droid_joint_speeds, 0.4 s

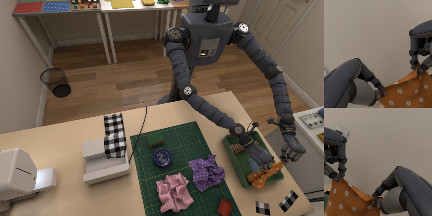R joints 66 3 -65 42 -3 -16 72, 827 30 930, 59 34 -74, 75 11 65, 0, tips 11 37 125, 17 50 125, 6 45 62, -10 43 56, -22 42 51. L joints 70 25 -79 50 64 -2 22, 830 136 931, 57 -37 -74, -74 17 -65, 0, tips 17 -38 125, 17 -50 125, 6 -45 63, -10 -43 56, -22 -42 51. Torso joints 659. Base. Camera 874 -573 1677, -54 23 -81, 28 96 8

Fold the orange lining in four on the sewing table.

[0.01, 0.02, -0.02, 0.04, 0.02, -0.02, 0.00, 1.00, 0.000, 0.000, 0.000, 0.000, 0.000, 0.000, 0.000, 0.000, 0.000, 0.000, 0.000, 0.000, 0.000, 0.000, 0.000, -0.01, 0.01, 0.04, 0.02, -0.07, -0.02, 0.04, 1.00, 0.000, 0.000, 0.000, 0.000, 0.000, 0.000, 0.000, 0.000, 0.000, 0.000, 0.000, 0.000, 0.000, 0.000, 0.000, -0.057, 0.000, 0.000, 0.000]
